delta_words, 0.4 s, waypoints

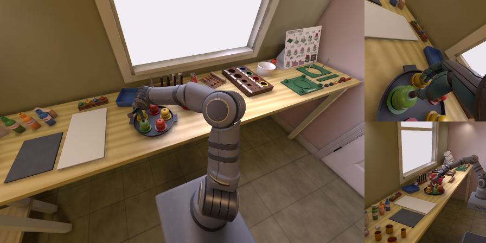R -221 516 490, -1 100 1, -62 -1 78, 27, tips 13 20 104, 20 59 105, 5 59 105. Base. Camera 614, 0 76 66, 100 0 0

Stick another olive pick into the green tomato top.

R right 2 up 4 tipaway 0 open 2t500498501i500499500m500500500 B500500500
